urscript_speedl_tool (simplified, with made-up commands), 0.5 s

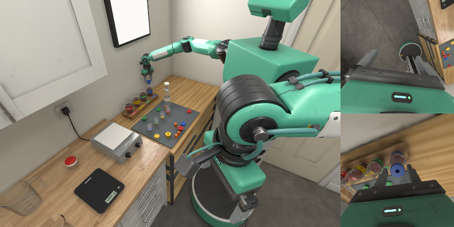R -206 740 1375, 0 100 -1, 64 0 77, 56. L 100 343 172, 0 100 0, -30 0 95, 110. Base. Camera 932, -1 64 77, 100 1 0

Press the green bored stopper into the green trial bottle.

right: speedl(in_tool([-0.037, -0.049, -0.062, 0.00, 0.00, 0.00]), a=5)
right: rq_move(125)
left: speedl(in_tool([0.000, 0.001, 0.000, 0.00, 0.00, 0.00]), a=5)
left: rq_move(0)
set_base([0.000, 0.000, 0.000])
